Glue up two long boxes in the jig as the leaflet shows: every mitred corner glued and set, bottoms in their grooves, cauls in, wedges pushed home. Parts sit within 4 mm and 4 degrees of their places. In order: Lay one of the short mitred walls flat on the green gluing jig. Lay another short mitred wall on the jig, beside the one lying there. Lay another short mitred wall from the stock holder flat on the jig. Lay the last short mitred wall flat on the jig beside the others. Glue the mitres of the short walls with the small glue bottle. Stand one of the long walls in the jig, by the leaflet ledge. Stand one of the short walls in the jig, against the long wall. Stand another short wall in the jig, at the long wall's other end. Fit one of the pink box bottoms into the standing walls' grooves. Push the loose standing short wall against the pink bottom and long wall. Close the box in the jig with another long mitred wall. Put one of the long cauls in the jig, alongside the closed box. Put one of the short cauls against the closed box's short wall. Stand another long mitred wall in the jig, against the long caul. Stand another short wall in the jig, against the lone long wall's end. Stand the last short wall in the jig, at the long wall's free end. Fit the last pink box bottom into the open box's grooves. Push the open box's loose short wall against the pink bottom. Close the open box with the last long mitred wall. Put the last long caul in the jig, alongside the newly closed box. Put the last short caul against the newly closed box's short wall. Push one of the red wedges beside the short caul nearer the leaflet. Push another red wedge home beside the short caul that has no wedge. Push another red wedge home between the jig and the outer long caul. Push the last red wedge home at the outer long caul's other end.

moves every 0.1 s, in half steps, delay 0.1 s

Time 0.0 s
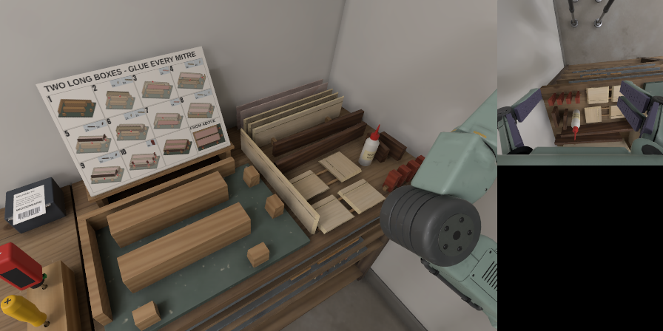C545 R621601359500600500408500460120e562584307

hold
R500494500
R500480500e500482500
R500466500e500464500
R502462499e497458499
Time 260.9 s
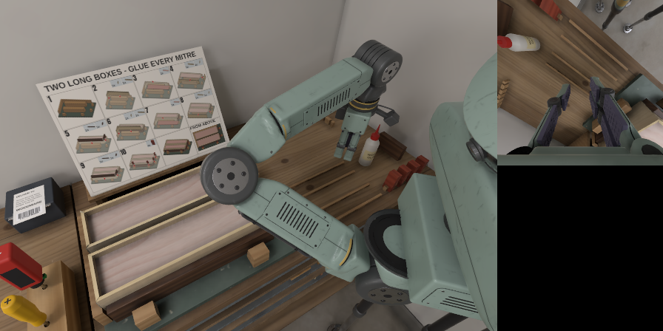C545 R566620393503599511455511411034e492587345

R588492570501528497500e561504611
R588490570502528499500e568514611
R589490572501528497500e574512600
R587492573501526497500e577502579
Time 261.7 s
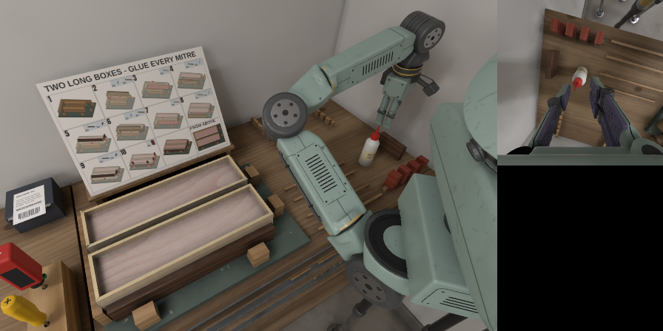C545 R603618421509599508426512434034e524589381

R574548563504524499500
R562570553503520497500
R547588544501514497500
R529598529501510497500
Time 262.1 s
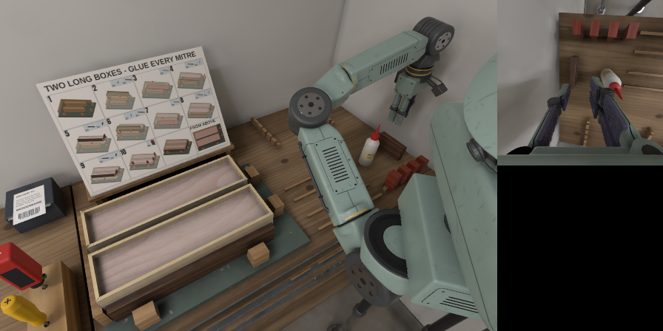C545 R618629433511599507416513447034e535596390

R516596517
R505564507
R500532504502500499500
R499508503
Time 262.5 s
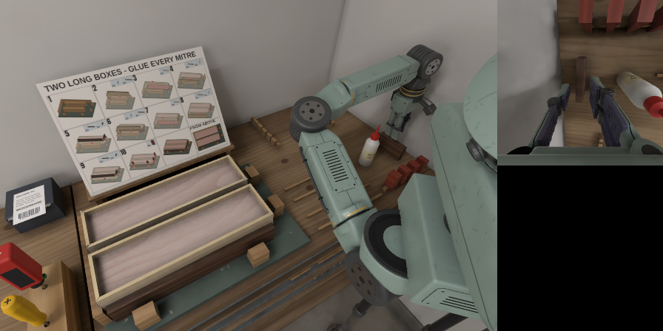C545 R622645436512599507415513449034e535603393

hold
hold
hold
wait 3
R504530500500502500500
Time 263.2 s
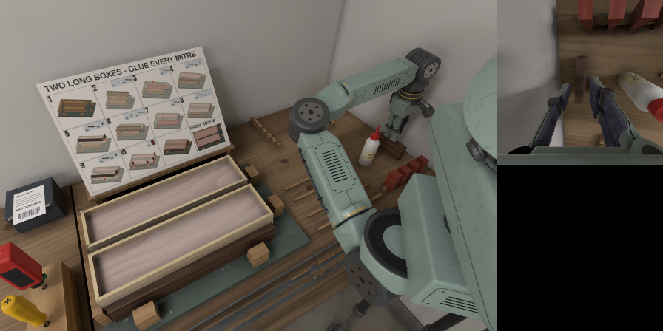C545 R621646436512599507415514450034e535603393

R507554502500504500500
R505548502
R503518501
hold
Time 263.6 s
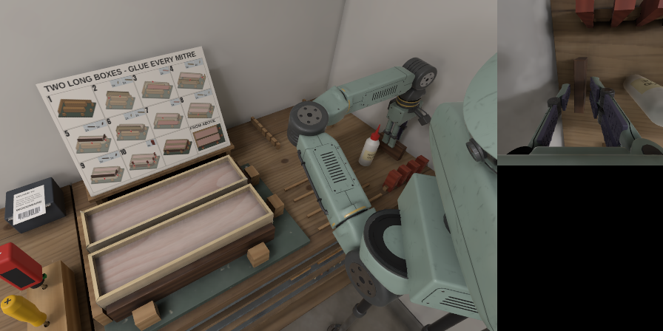C545 R622653437512599507414514451034e535607394

hold
R498500501500500500466
hold
R500500500
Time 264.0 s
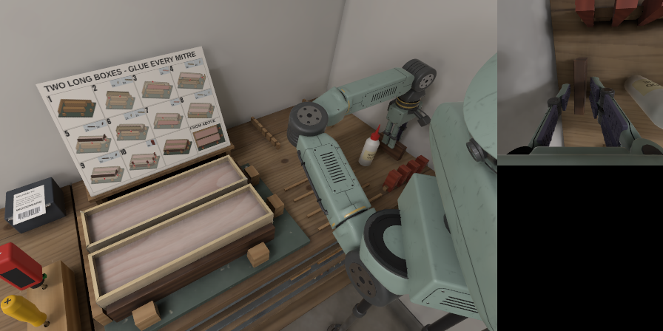C545 R622653437512599507414514451026e535607394

hold
hold
hold
hold
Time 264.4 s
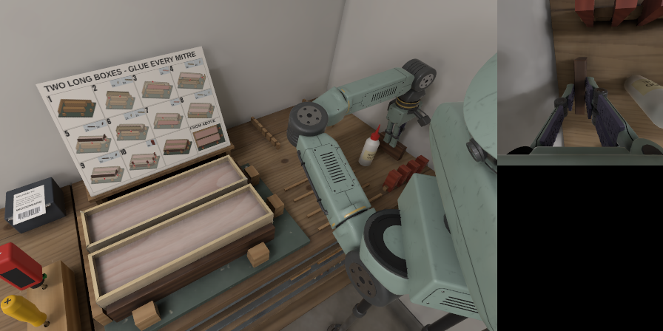C545 R622653437512599507414514451018e535607394

hold
hold
hold
R497486499
R497466499
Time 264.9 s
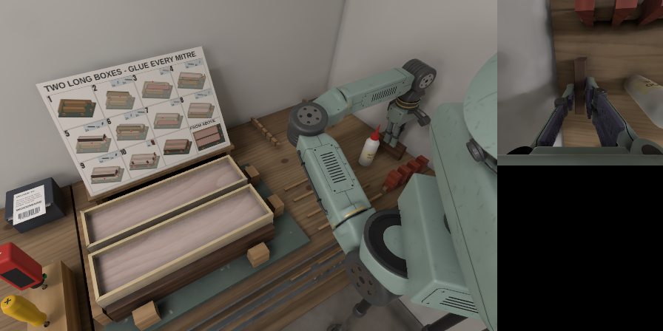C545 R622653437512599507414514451018e535606394

R495430498
R497402497
R493386494
R488384492
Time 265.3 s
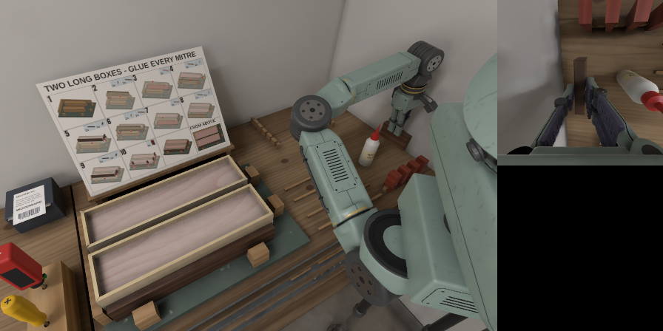C545 R621635436512599507414514451018e537598391

R480388487499500503500
R469392482
R454406471498500505500
R438420462496500506500
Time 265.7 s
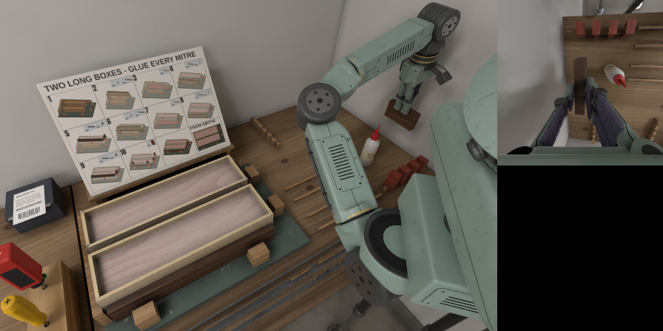C545 R615613432511599506414512451018e537588386

R421450452495500509500
R407480444495500509500
R403508440495500509500
R400522438495500509500
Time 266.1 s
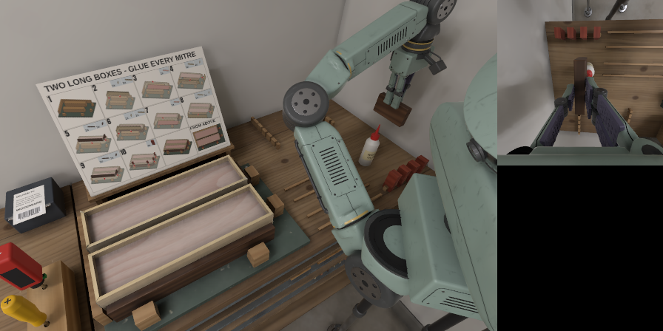C545 R597607421506600504413507451018e523585378

R404528441493500509500
R401530440493500509500
R401530440493500509500
R400528438493500509500
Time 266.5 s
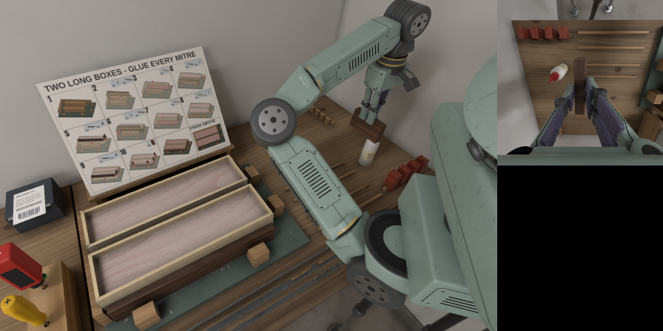C545 R575613408499600500413499451018e507590368

R404528441492500507500e430508422
R403528440493500509500e433504413
R403528440495500509500e441502405
R403530440495500509500e445504399
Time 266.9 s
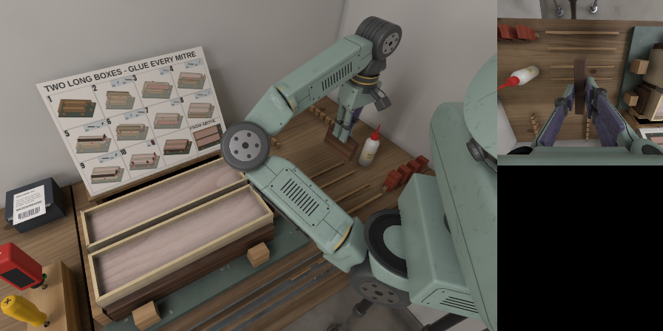C545 R555618395494600497413493451018e493591351

R401530440495498509500e452500390
R403530440493500509500e458504390
R404532441495500509500e468504386
R404534441495500509500e477502382
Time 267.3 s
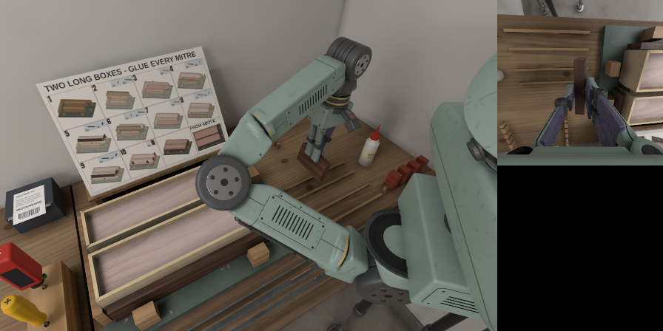C545 R538624385489599494414487451018e484592328

R405534441495500509500e489496380
R408538442495500509500e494506386
R415544448495500509500e504504395
R429548457496500506500e504512417
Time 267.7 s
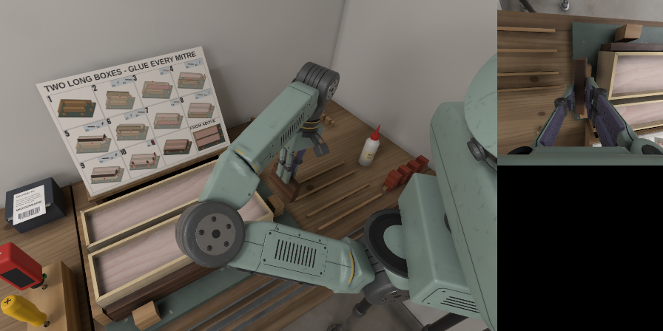C545 R519632373483598491415481452018e482594304

R454534471498500505500
R480516487499500503500
hold
R498500501
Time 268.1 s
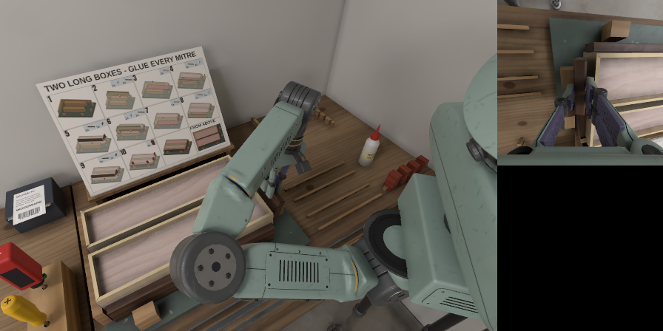C545 R513637369482598489415479452018e482596297

hold
hold
hold
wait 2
R499520498
